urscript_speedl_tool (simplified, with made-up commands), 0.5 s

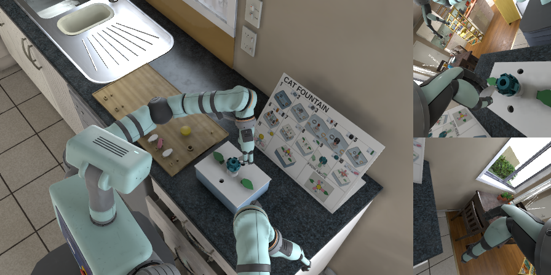R 193 985 349, 0 100 0, 97 0 -25, 81, tips 13 -10 103, 18 89 104, 3 90 105. L 130 1109 739, 7 100 1, -19 0 98, 18, tips 13 -24 104, 20 -54 105, 5 -55 104. Base. Camera 1269, 0 80 59, 100 0 0

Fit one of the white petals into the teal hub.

right: speedl(in_tool([0.000, 0.000, 0.000, 0.00, 0.00, 0.00]), a=5)
right: rq_move(0)
right: set_thumb([0.000, 0.000, 0.000])
right: set_index([0.000, 0.000, 0.000])
right: set_middle([0.000, 0.000, 0.000])
left: speedl(in_tool([0.002, -0.001, 0.018, 0.00, 0.00, 0.00]), a=5)
left: rq_move(245)
left: set_thumb([0.000, 0.000, 0.000])
left: set_index([0.000, 0.000, 0.000])
left: set_middle([0.000, 0.000, 0.000])
set_base([0.000, 0.000, 0.000])
